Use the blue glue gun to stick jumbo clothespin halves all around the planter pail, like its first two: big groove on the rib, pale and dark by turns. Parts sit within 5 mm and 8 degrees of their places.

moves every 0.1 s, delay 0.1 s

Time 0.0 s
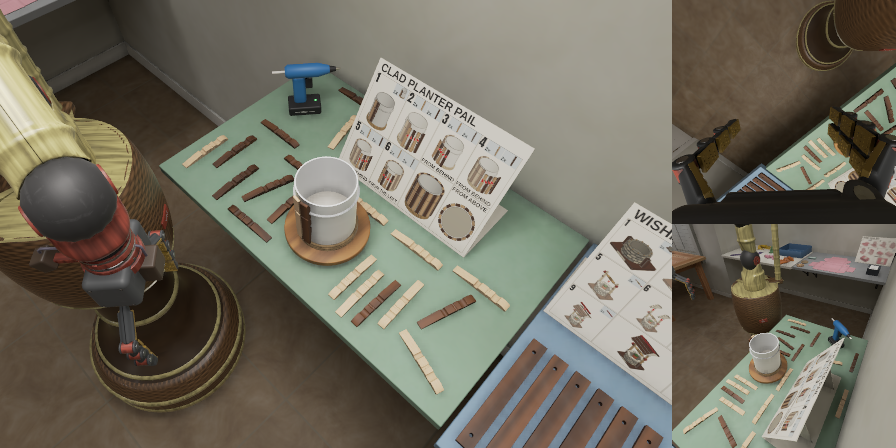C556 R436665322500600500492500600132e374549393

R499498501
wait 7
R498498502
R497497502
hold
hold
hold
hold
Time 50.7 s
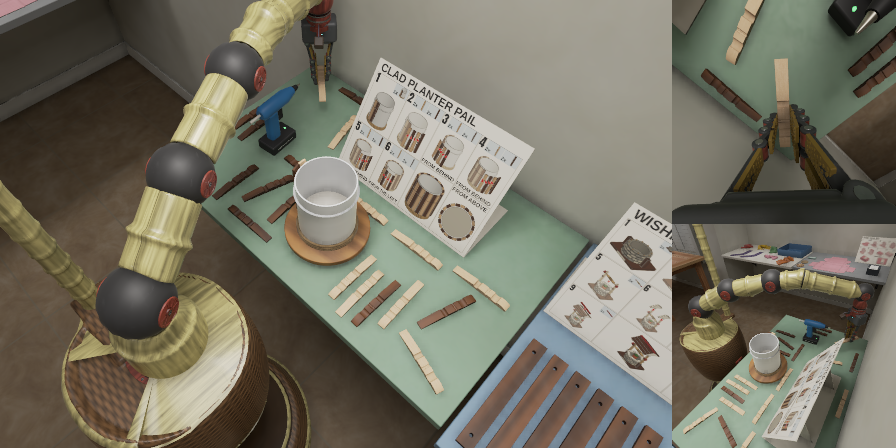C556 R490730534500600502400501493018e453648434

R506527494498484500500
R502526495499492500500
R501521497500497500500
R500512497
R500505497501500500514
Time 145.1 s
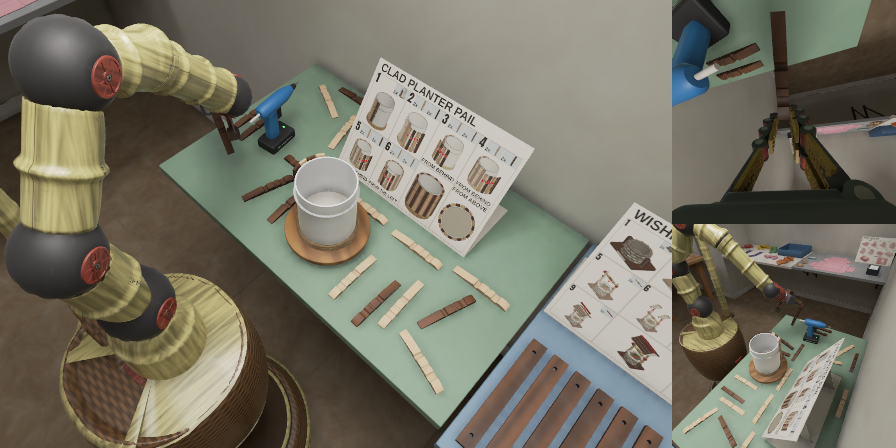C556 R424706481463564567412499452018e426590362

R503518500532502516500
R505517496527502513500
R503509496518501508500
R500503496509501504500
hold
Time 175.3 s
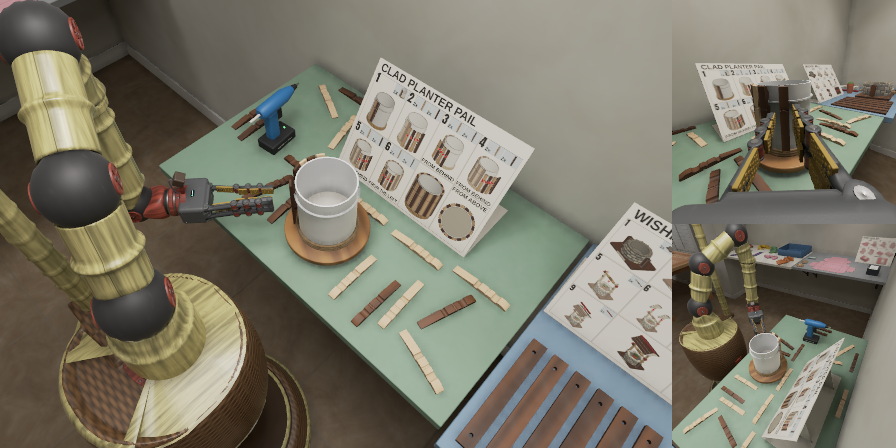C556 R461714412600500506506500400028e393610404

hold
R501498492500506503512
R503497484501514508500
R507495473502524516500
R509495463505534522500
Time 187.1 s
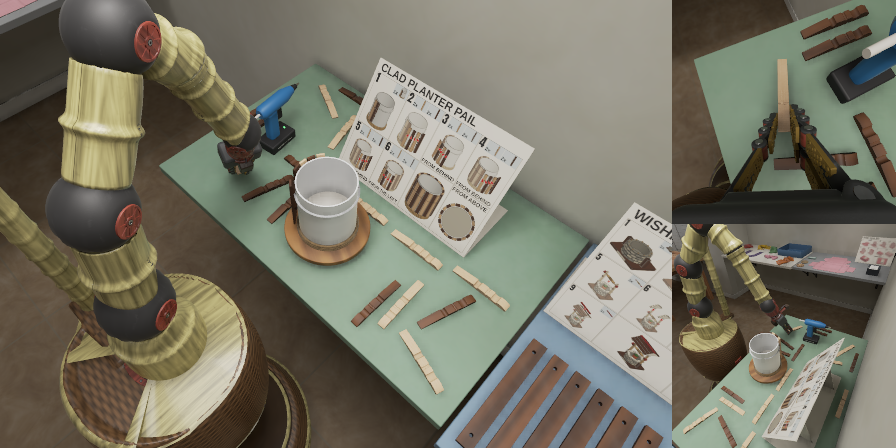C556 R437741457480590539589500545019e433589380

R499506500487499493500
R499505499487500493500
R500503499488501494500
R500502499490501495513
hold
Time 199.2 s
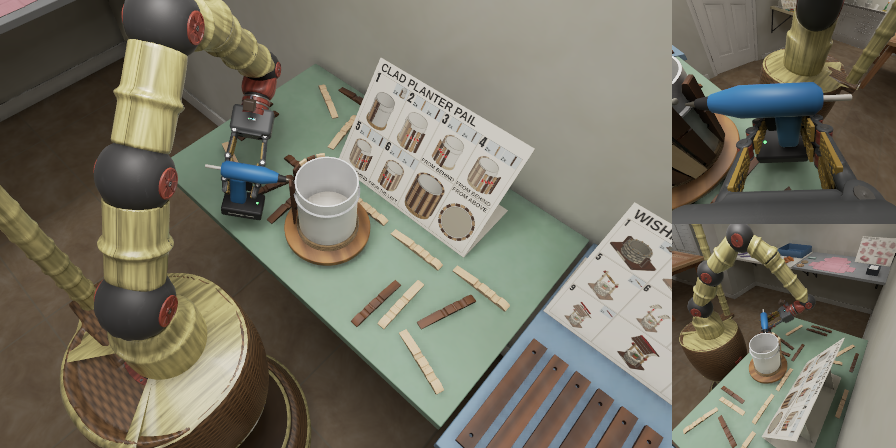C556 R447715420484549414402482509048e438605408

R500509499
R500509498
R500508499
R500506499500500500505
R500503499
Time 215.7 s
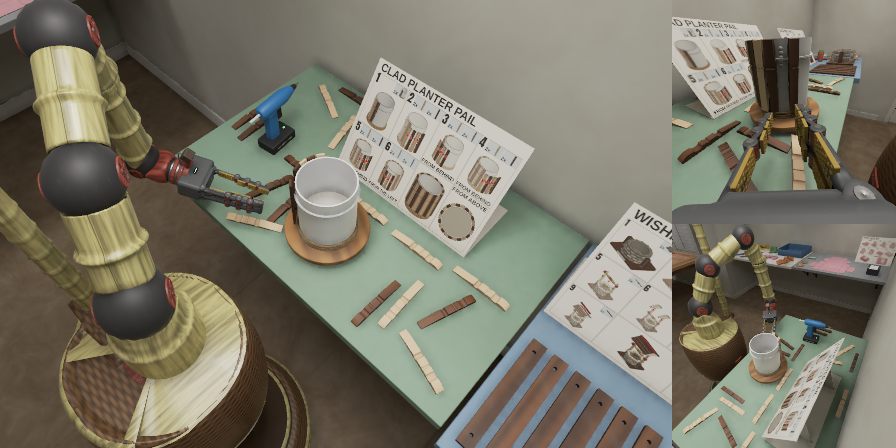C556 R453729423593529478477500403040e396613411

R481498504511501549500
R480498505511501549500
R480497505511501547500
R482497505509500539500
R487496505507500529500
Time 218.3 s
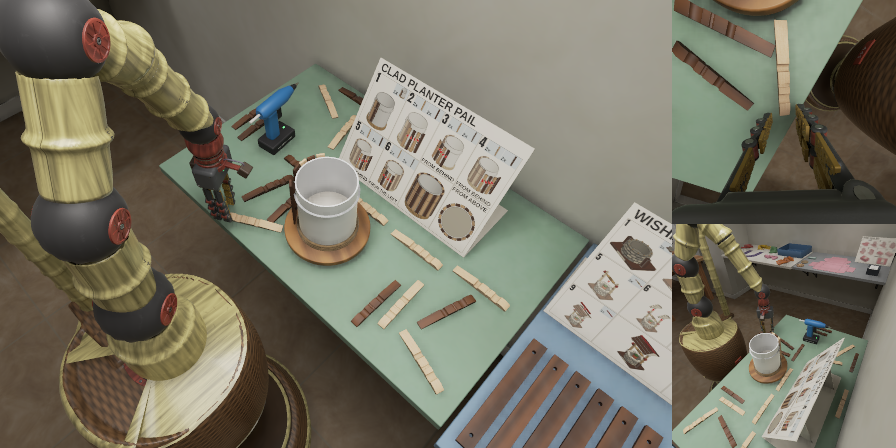C556 R433740424500600500474500403036e423583368

R500513499
R500508498e502504514
R500503498e502502509
Re501502505
R500499499
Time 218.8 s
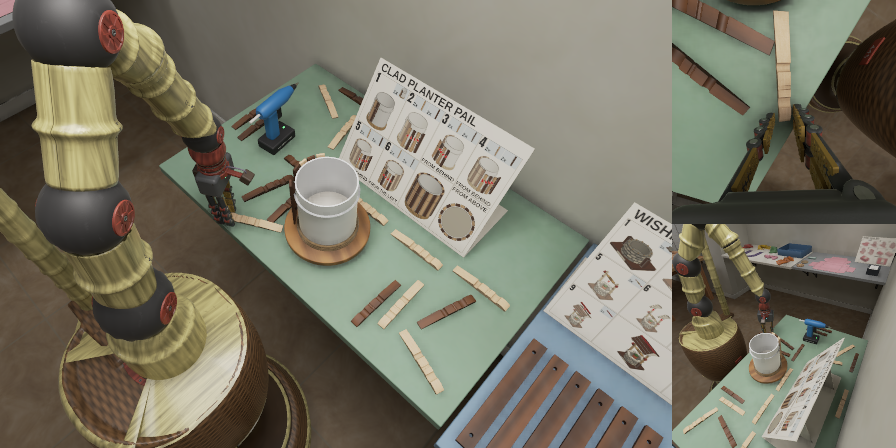C556 R433746424500600500475500403030e424585375

R500498499500500500488
hold
hold
hold
hold
hold
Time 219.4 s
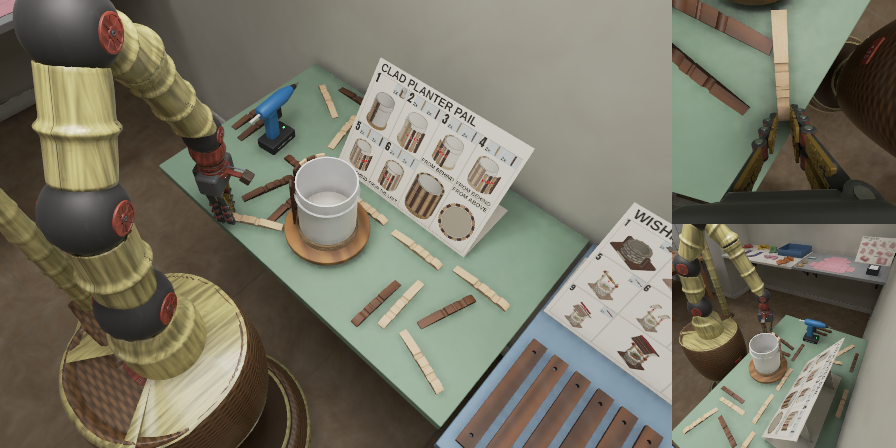C556 R433746424500600500475500403019e424585375

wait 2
R500492499
R499485501501501501500
R498474508502504504500
R496467518502508508500
R494463535505514514500
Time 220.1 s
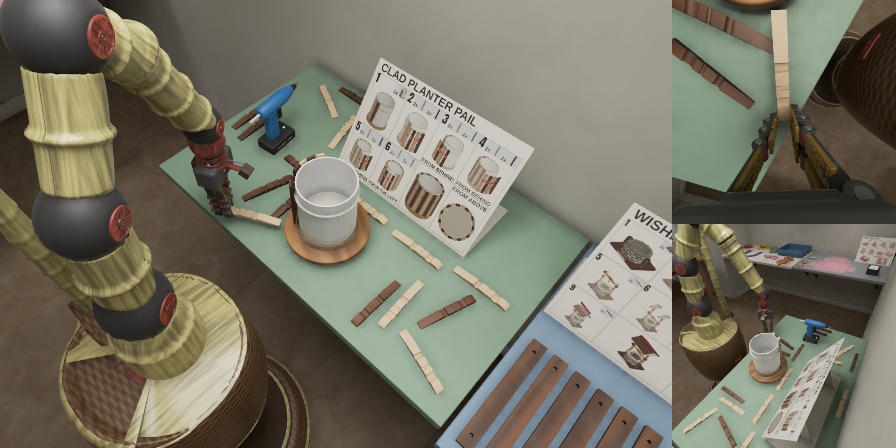C556 R433739427496600502471500404019e423583370

R492464547508520518500
R491465555511523521500
R490465557513523521500
R490464558515523521500
R490463558517524520500
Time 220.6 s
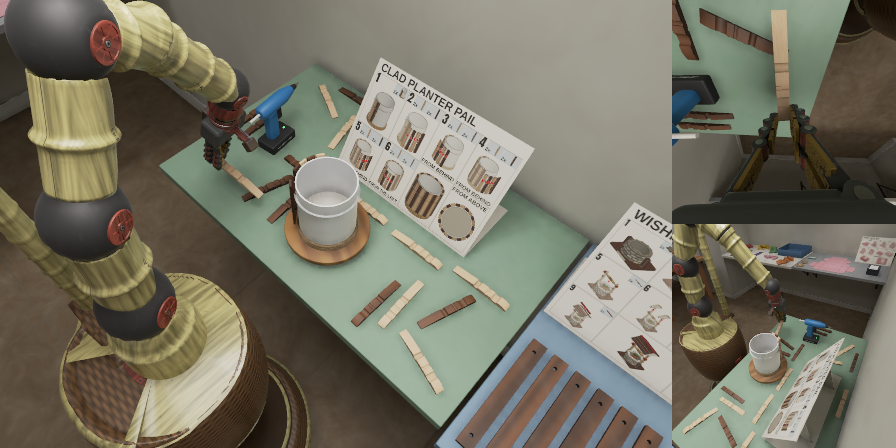C556 R429723450471593521442500419019e426581367

R491463558519524518500
R492465555521523516500
R493476542522518515500
R496488529523513514500
R499498518525509515500
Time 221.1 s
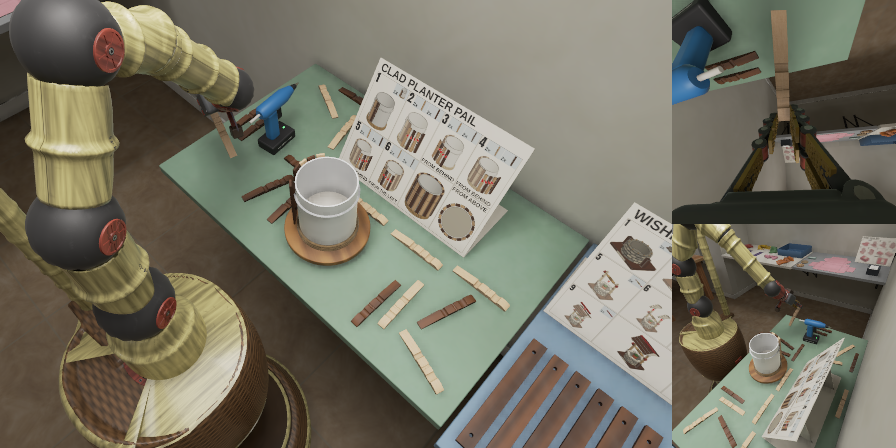C556 R423706479461565565414500448019e427583366

R501509509530505517500
R503517502533503517500
R505517498528503514500
R504511496520502509500
R501504495511501505500
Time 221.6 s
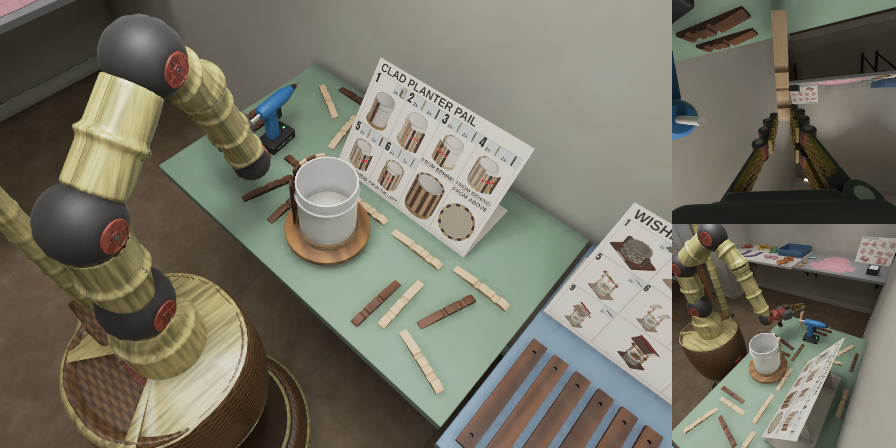C556 R424712484455517588411499455019e437602383

Re501512502
hold
hold
R501504498
R502508497
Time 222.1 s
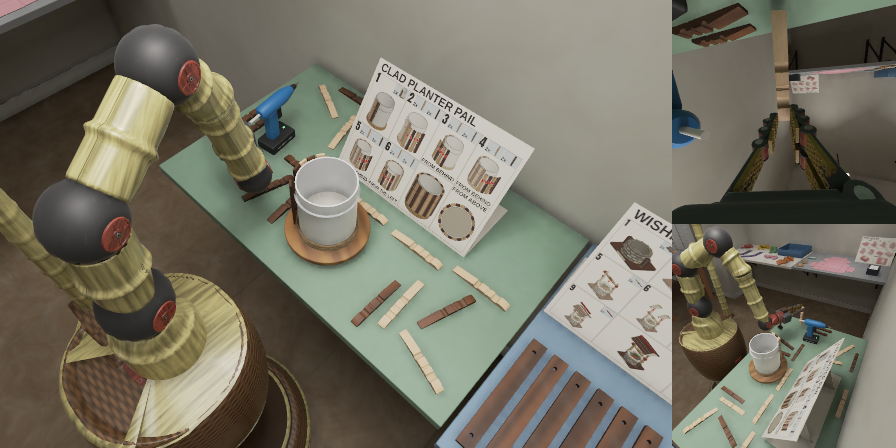C556 R424713483455510589411500455019e440608387

R503510492499500499500
R506507488498500499500
R509505481496500498500
R510506476494500497500
R512508473490500495500
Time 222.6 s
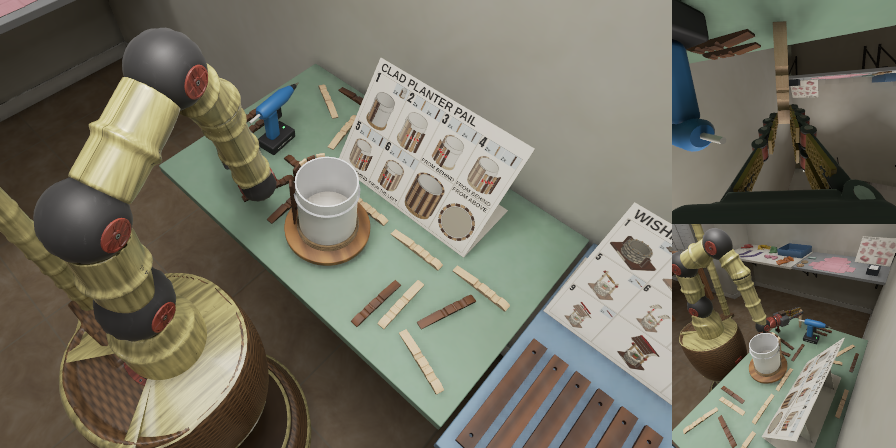C556 R427717478455513588411500455019e442609386

R514511472487500493500
R514515472485500492500
R512518474484500492500
R509518479482500491500
R507518484482499491500
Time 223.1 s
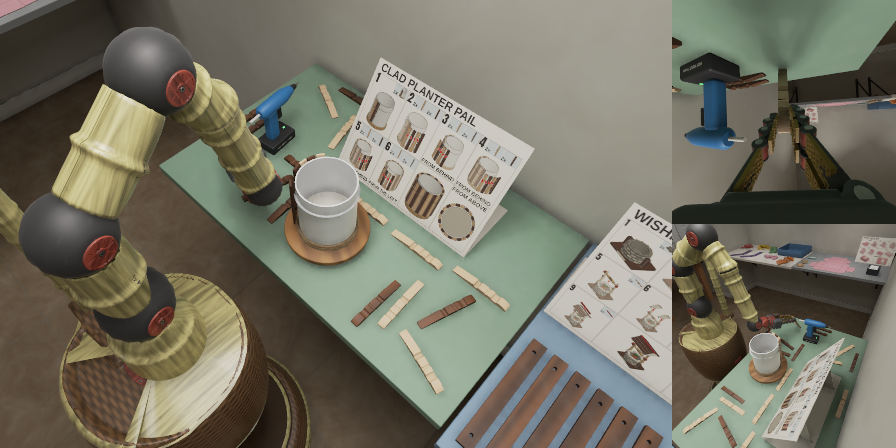C556 R434725463459540582411500455019e442601375

R506516488483499491500
R505516489483500491500
R504515490483501491500
R503515492483500491500
R502514494483500492500
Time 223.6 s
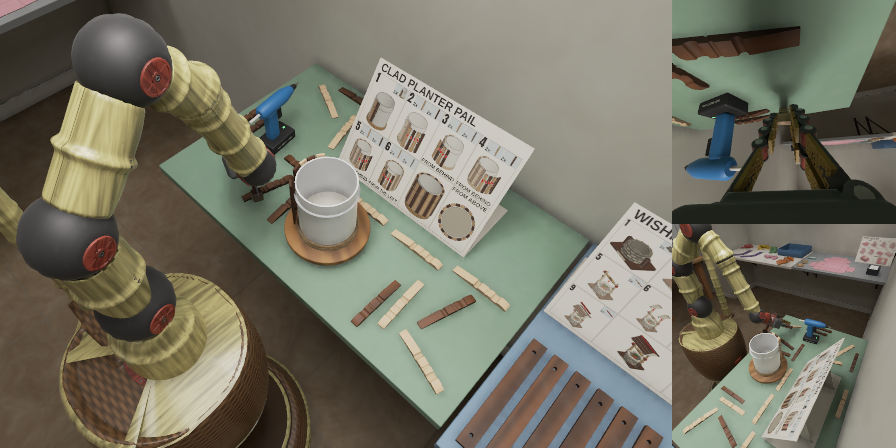C556 R437733458466566567411500455019e437594371

R502512496483500492500
R501511497483500491500
R501510498484500491500
R500508498485500492500
R499507499485500493500
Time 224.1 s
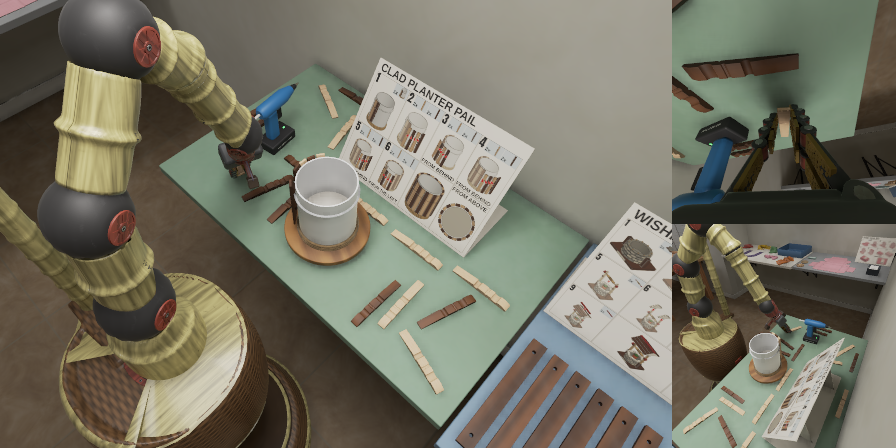C556 R438740457478587544411500455019e433590377

R499506500486500493500
R499506500487500493500
R499504499487500493500
R500503499488500494500
R501503499491500495513
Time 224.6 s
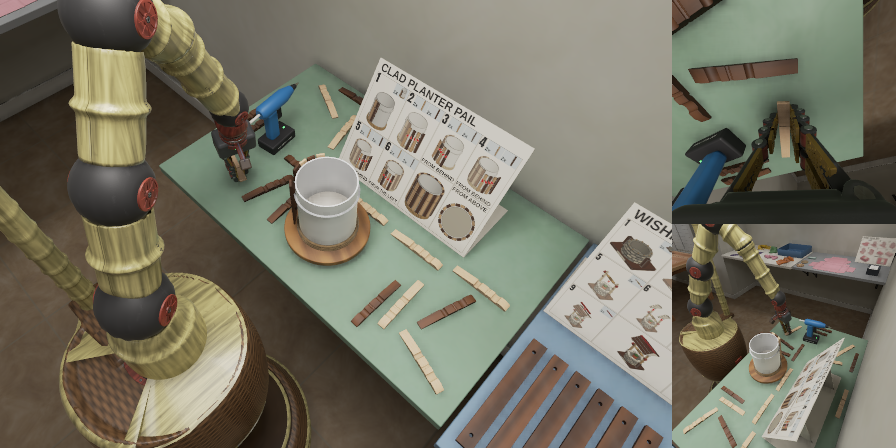C556 R437744457490598519411500455019e430588387

R501501499495500497500
hold
hold
hold
hold
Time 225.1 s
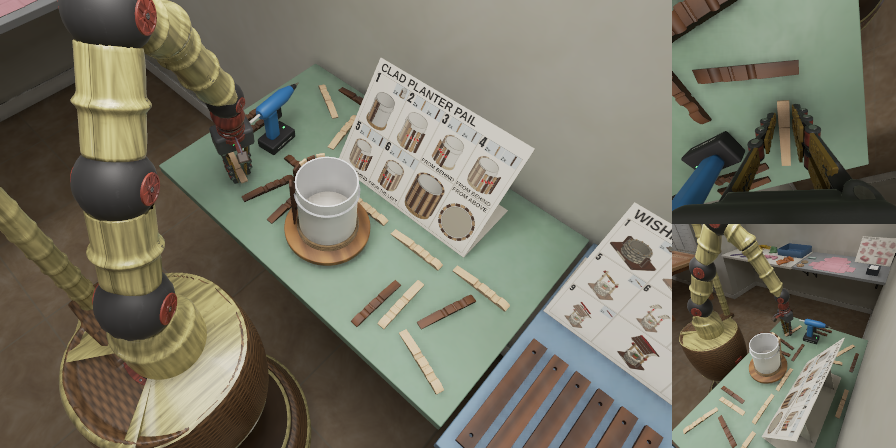C556 R437745457494599512411500455031e429590391

hold
hold
R500492498
R499484497499500500540
R492474495493497497540
R484468495486494492540
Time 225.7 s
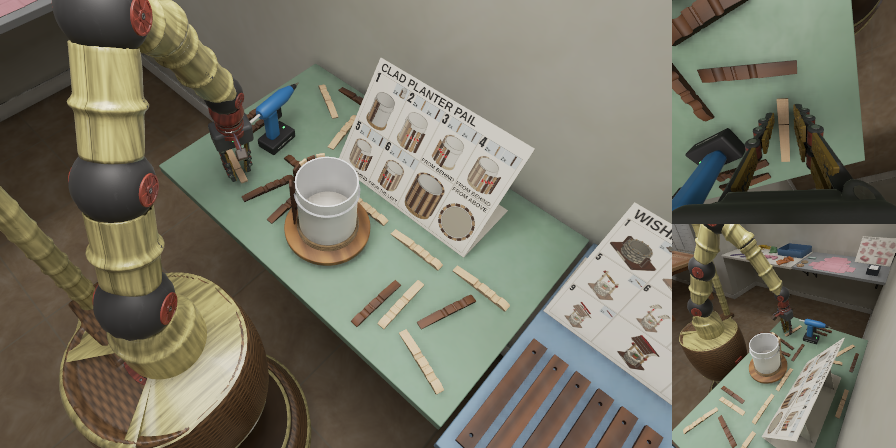C556 R437742457494599512411500455032e428588388

R479469506476489485540
R480473519468486479540
R490478534466486475538
R500481543469487475500
R509482547473488476500
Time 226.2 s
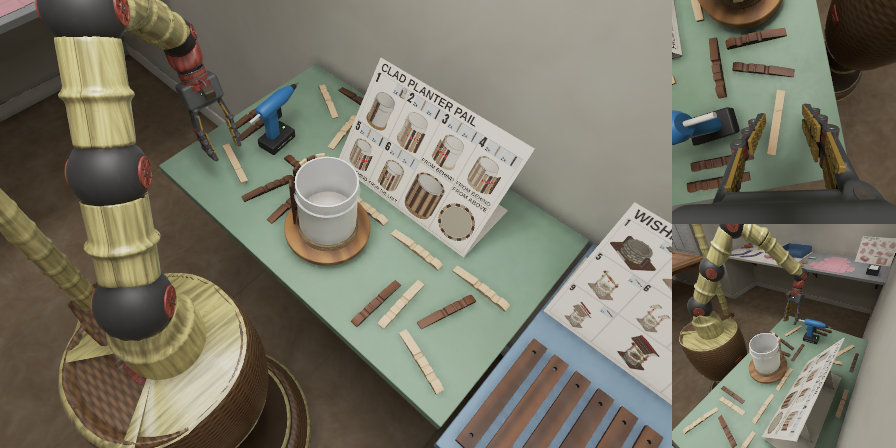C556 R429727466527590467423500437064e415596403

R517483550477488477500
R523485552481489479500
R526488552485491482500
R525491545488493485500
R519494532492495489500
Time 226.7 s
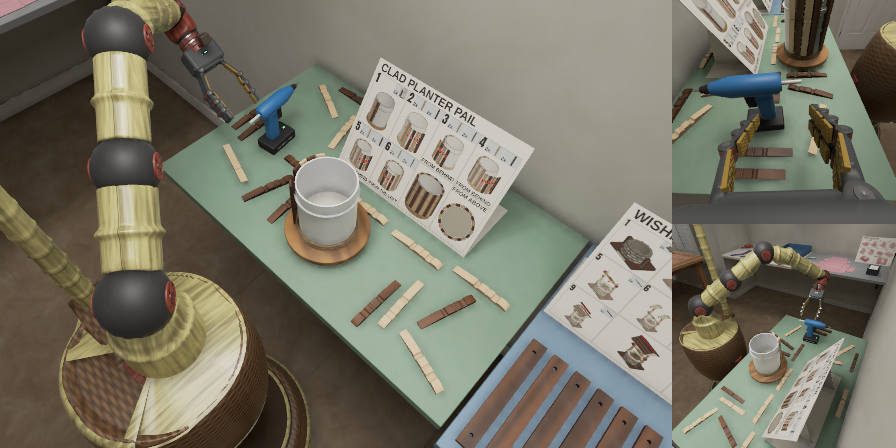C556 R439720494561559447435499424080e406630433

R512496518496496493500
hold
R502498499500499498500
hold
hold
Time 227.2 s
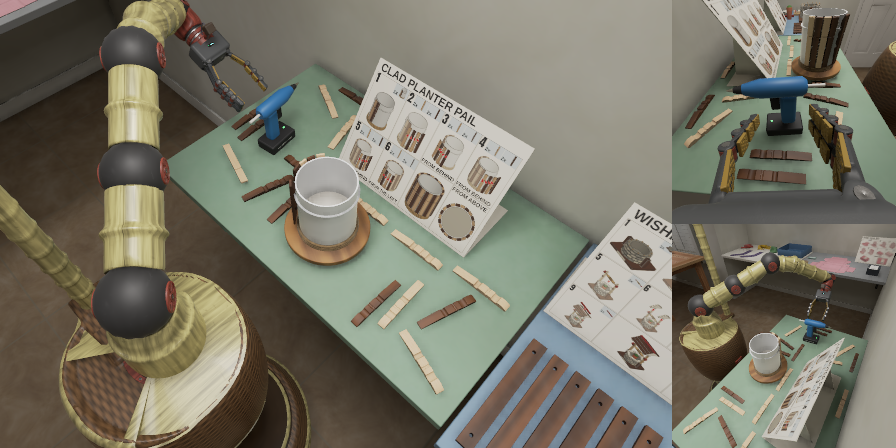C556 R443719501568550446438500422080e406644440

hold
R503501496500499500500
R507503492
R514508487500498500500
R520513483
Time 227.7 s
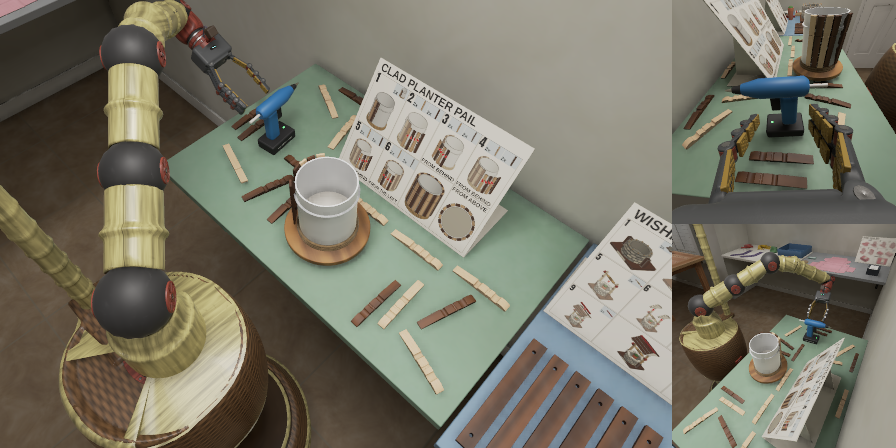C556 R445720499569550447439500421080e407643439

R524515481500498500500
R524515481
R521513483
R517511485
R511507490
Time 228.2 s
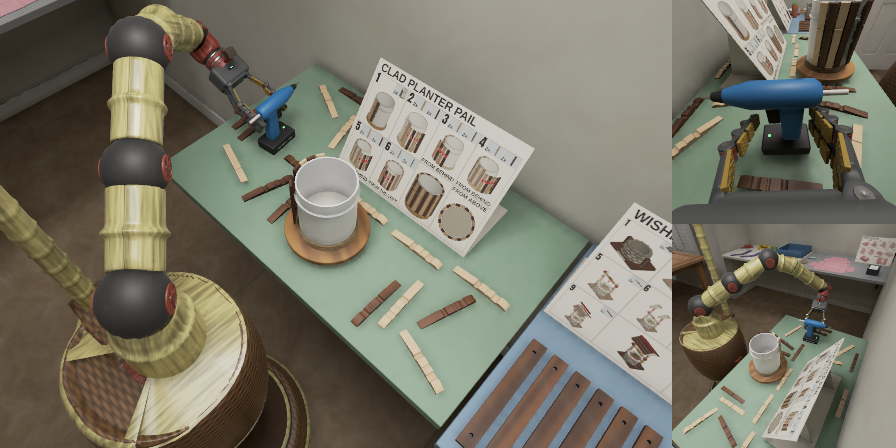C556 R457729491570549448441500420080e412638437

R506503493
R503499497
R501498498
hold
R500498498500500501482
hold
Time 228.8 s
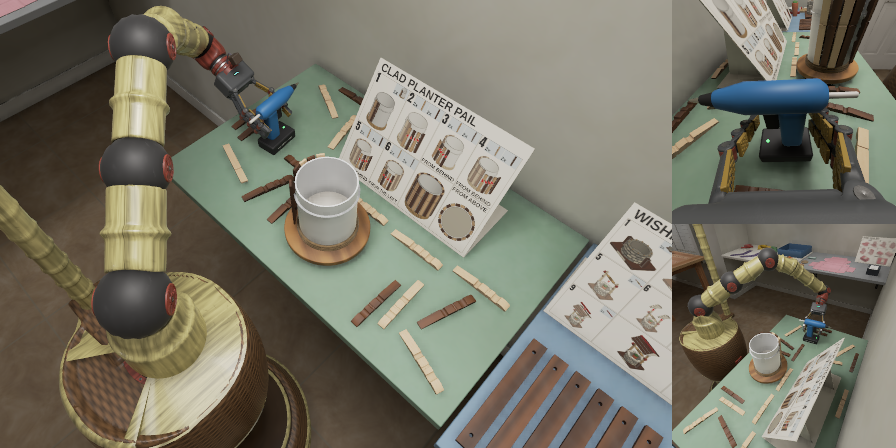C556 R459731489570550448441500420080e414637437

hold
hold
hold
hold
hold
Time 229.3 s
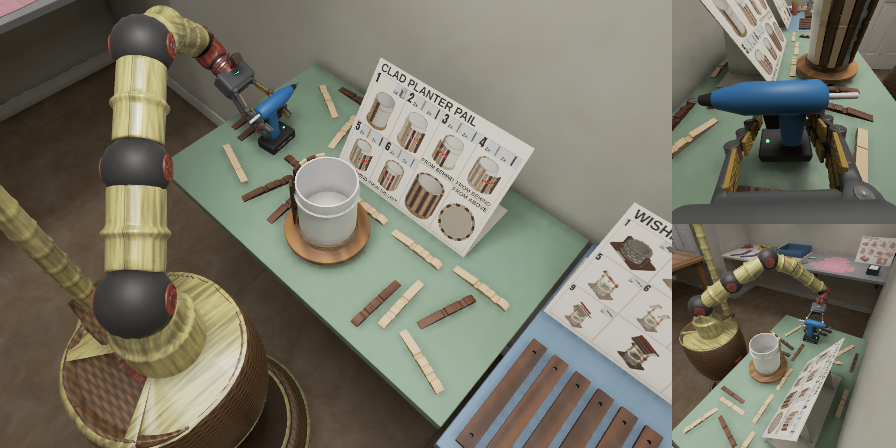C556 R460731488569550448441499420067e414636436

hold
R500498499500500500491
hold
hold
hold
hold
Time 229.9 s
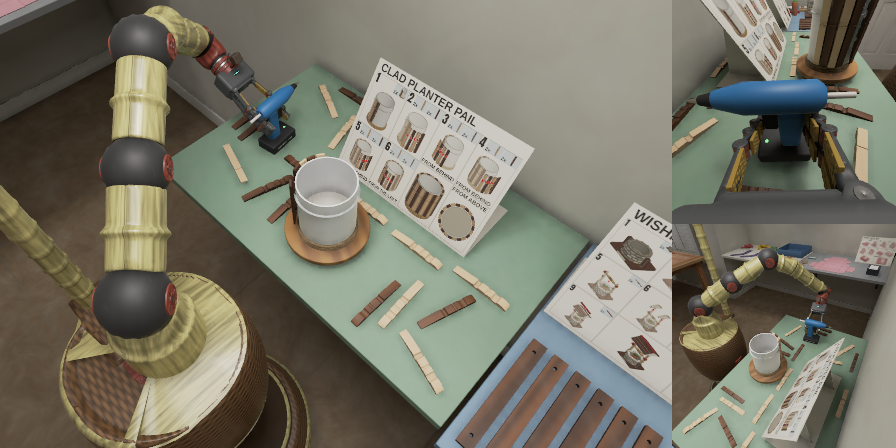C556 R459731489569550448441499420054e414637437

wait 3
R500494498
R500490497
R498483492500503500500
R495480484500507500500
R492481471499512501500
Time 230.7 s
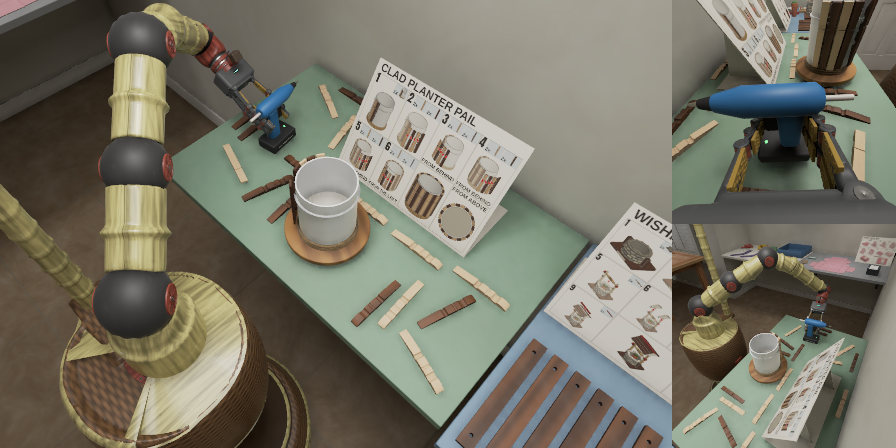C556 R459729488569550448440499420053e414634435

R490484459498517502500
R488487453497520502500
R486488451497522503500
R486489450498523503500
R486489450498523503500
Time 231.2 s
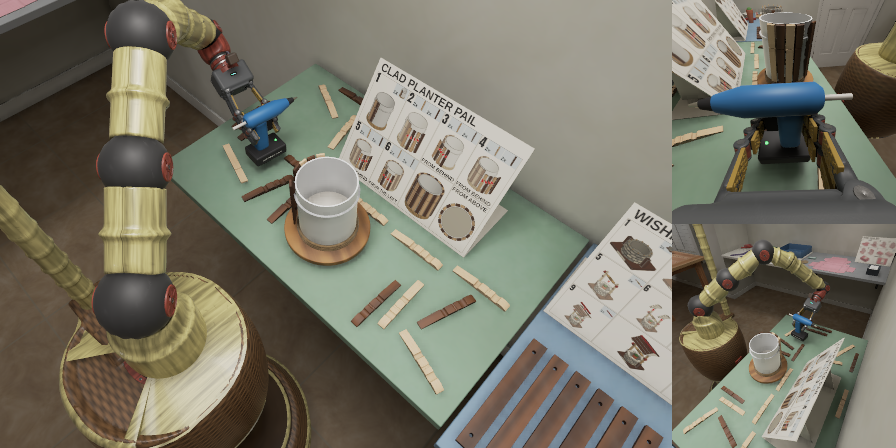C556 R454721468549550428419495441054e418626430

R486488450498522503500
R485489450498522504500
R485489450499523504500
R486489451499523504500
R487488453499522504500
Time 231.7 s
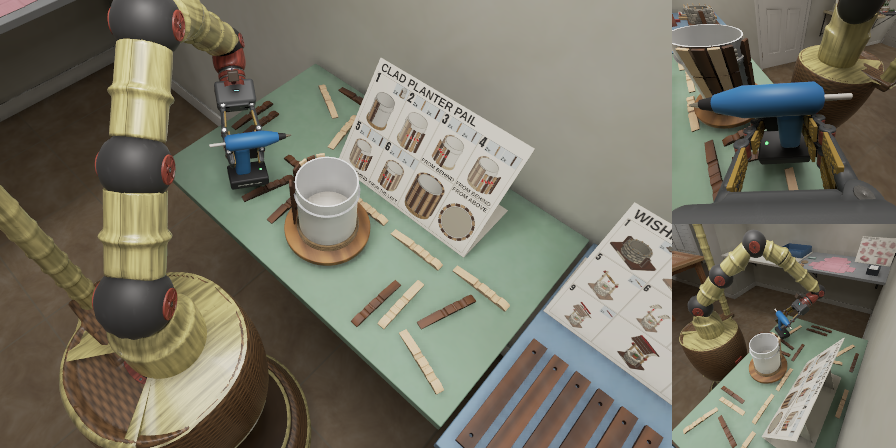C556 R447717445518550415404489473054e427614420

R487489456499520503500
R490491467499515503500
R493494478499510502500
R497496490500505501500
R499498496
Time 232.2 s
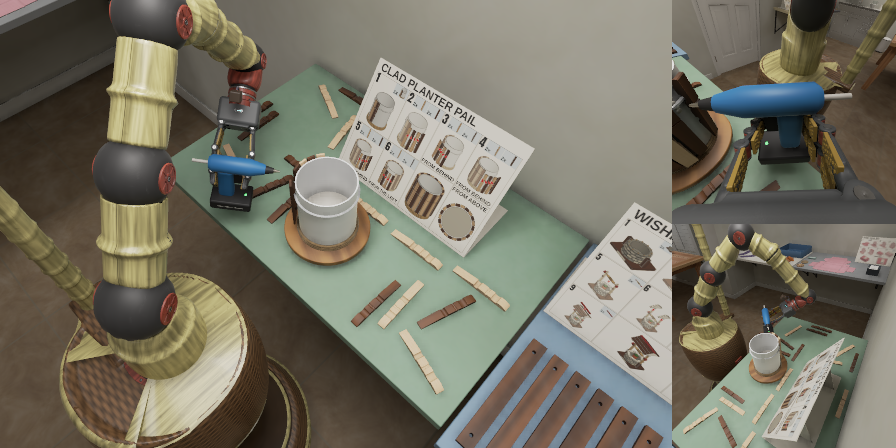C556 R440712423486549414402483507054e434604410

hold
hold
hold
R504498497
R508498496
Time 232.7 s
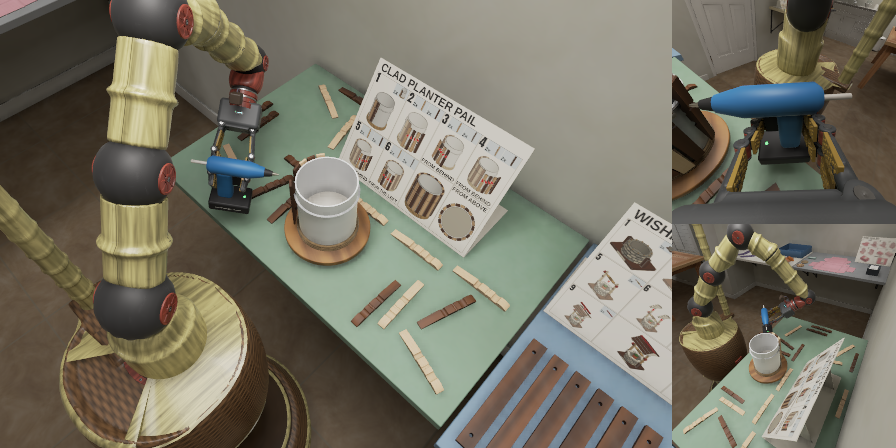C556 R440712422484549414402483508054e434604409

R512499496500501500500
R515499495
R514499495
R510498496
hold
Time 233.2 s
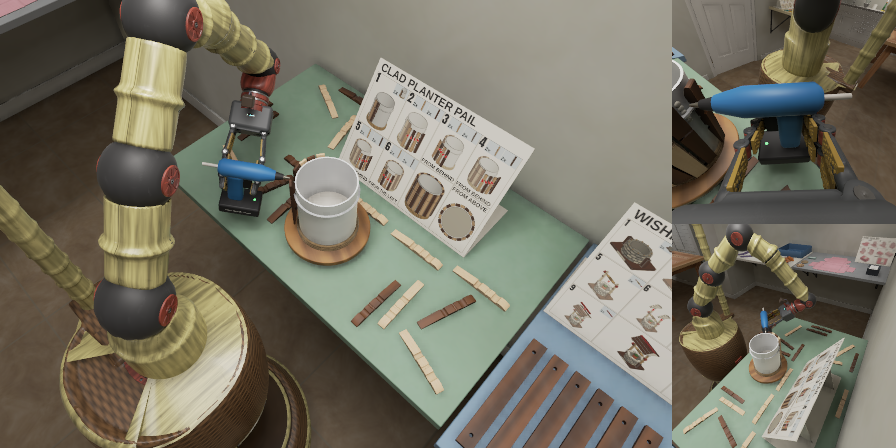C556 R446713421483549415402483509054e437604408

R501498499
R500498499500499500494
hold
R500498498500500500500
hold
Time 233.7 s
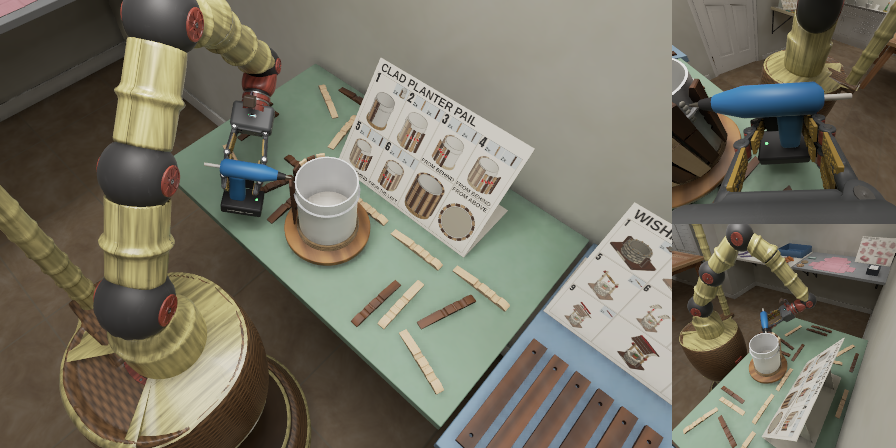C556 R447713421484549414402483508054e438604408

hold
hold
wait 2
R500498499
R500501499
R500505499
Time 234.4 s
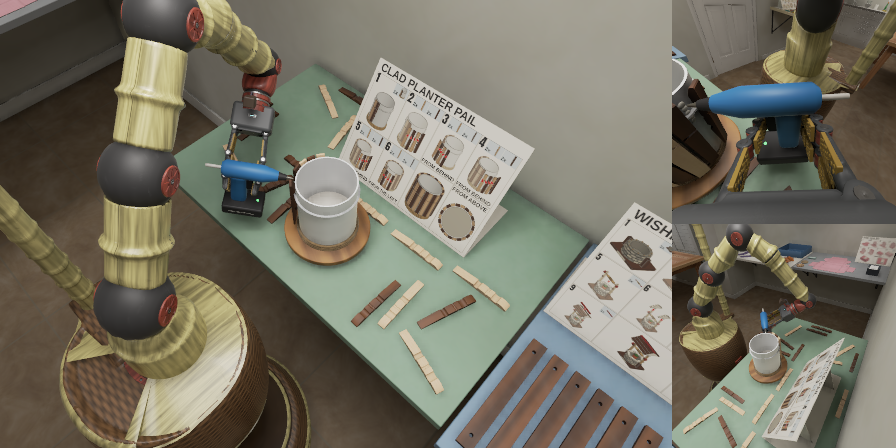C556 R447713420484549414402483509048e438604408

R500508499
R500508498
R500509498
R500509498
R500508499
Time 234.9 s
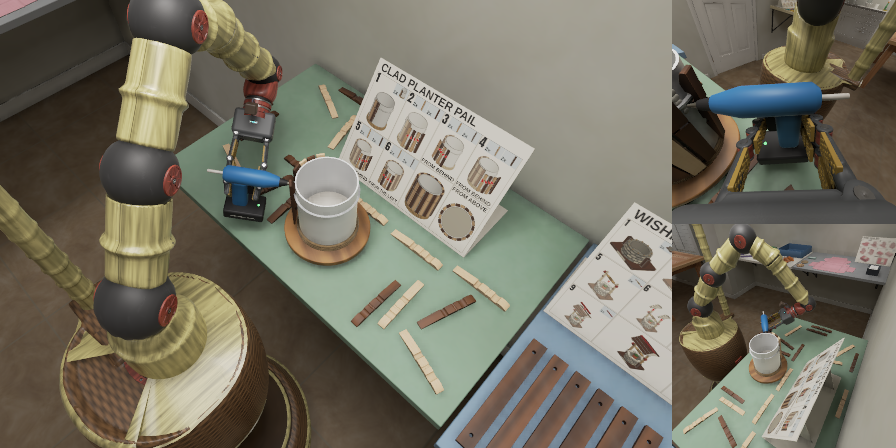C556 R447718420484549414402483509048e438607411

R500506499500500500505
hold
hold
R500498499501500500500
hold
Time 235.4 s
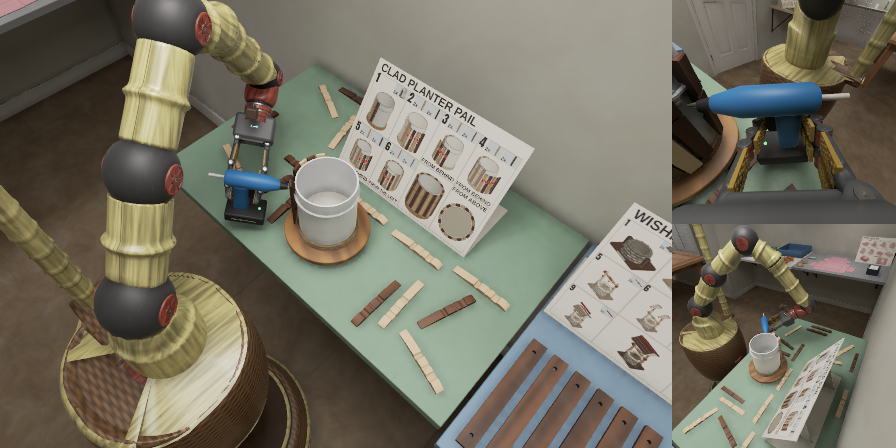C556 R447721420484549414402483509049e439609412

hold
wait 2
R496495499
R493492501
R490489507500497500500
R490489517500493499500
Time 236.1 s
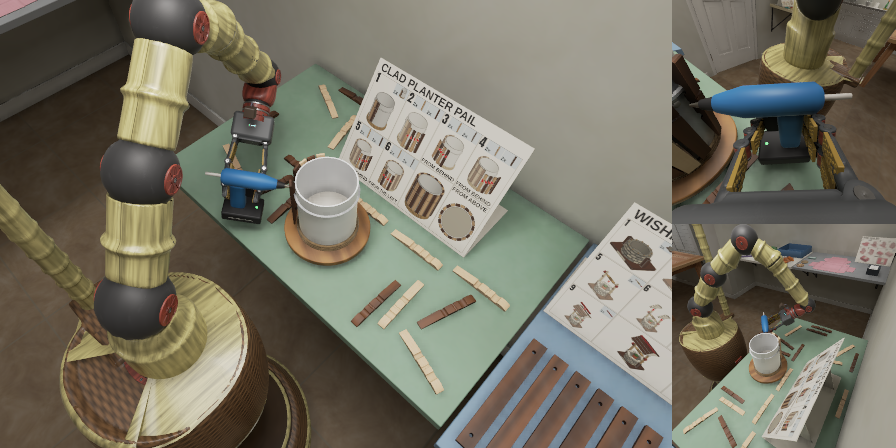C556 R446720421484549414402483509054e438608412

R497494533500486497500
R507501547500479496500
R514505556500475496500
R516506560501474496500
R517507561502473496500
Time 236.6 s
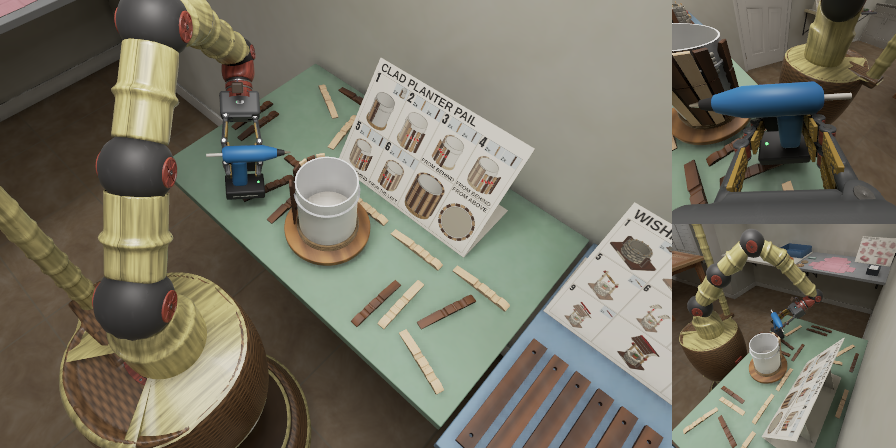C556 R446719437506549413402487485054e428615421

R518507561502472495500
R518507562503472495500
R517507561504473496500
R515508555503475497500
R513509547503478497500
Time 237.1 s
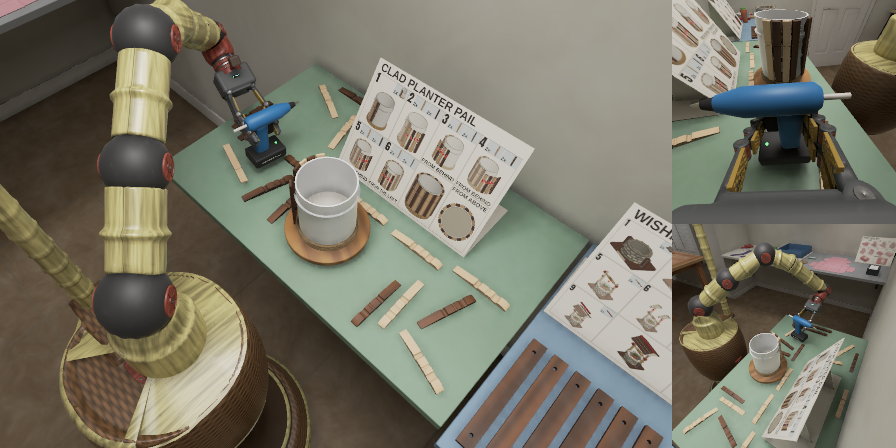C556 R455724473552550431422496438054e418630433

R509512531503485498500
R506512515502491499500
R503510504
R501507500501498500526
R501505498
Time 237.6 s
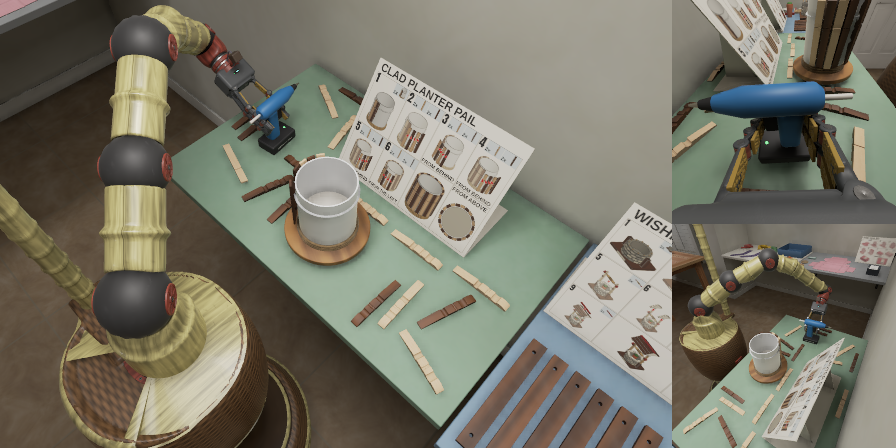C556 R459730488568550446438500422054e414637437

hold
hold
hold
hold
hold
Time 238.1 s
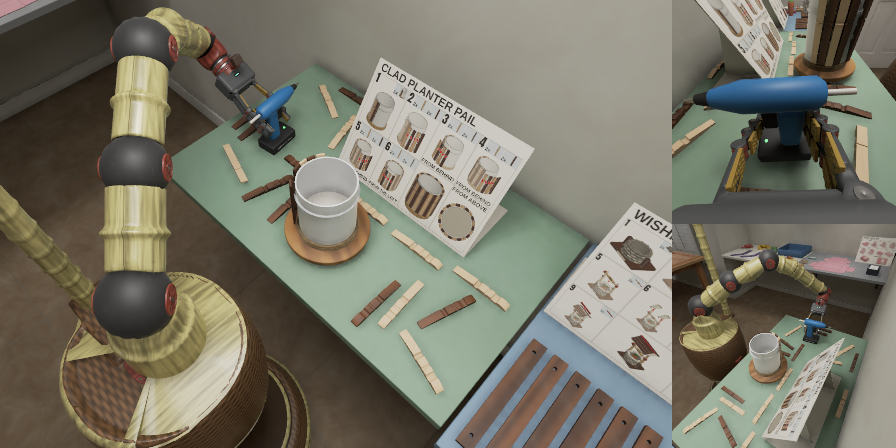C556 R459732488568550447438500421062e414638437

R500498499
hold
hold
hold
hold
R496496501
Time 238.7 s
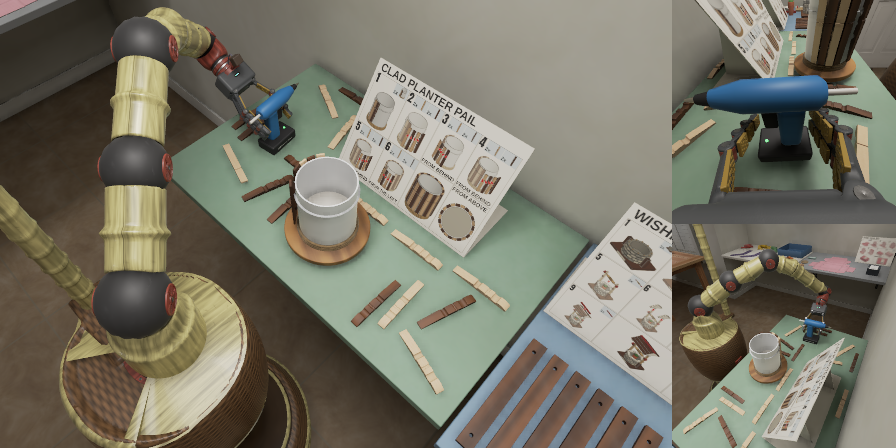C556 R459732488568550447438500421080e414638437

R492493505
R485488510
R479485514
R473481518500501501500
R470480519502502502460
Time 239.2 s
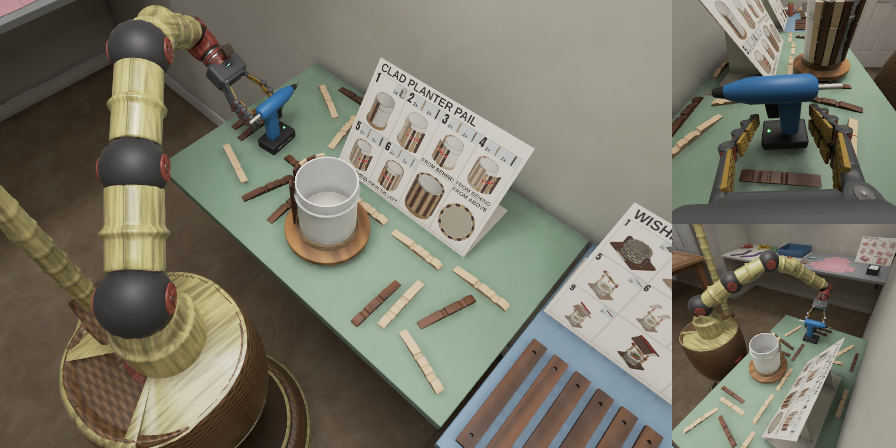C556 R452727494568550447438500421080e411640438

R470485510507505508460
R470492498513508515460
R474500484520512521500
R476508474526515525500
R478512471529516527460
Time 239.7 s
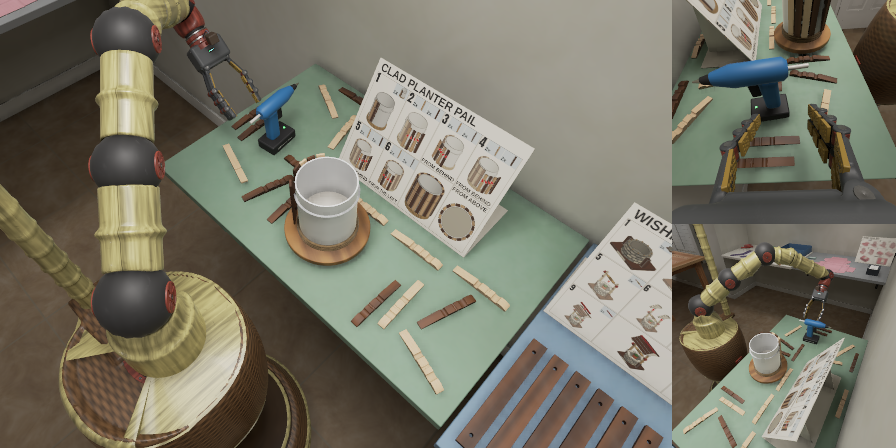C556 R437724495548574452428501430074e409631433

R478513471531516526466
R479515473530516523500
R482518477525514518500
R488521483519510513500
R494519490510505507500
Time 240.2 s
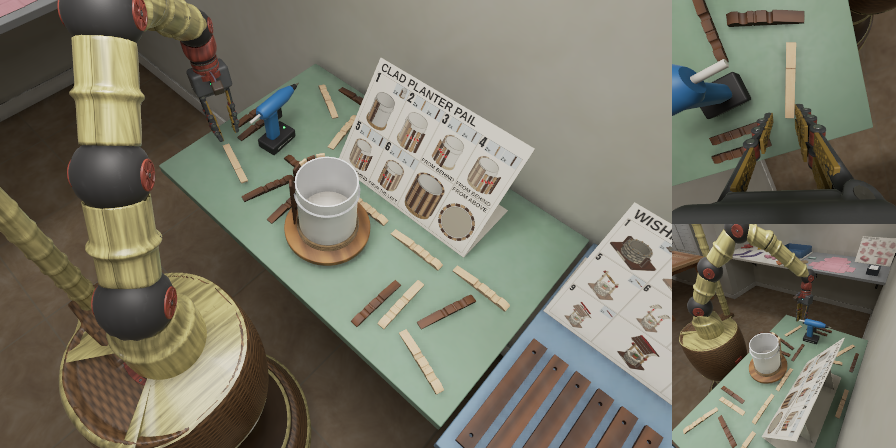C556 R427733482507599490413501451036e419601407

R499513495504502503500
R500506497
hold
hold
hold
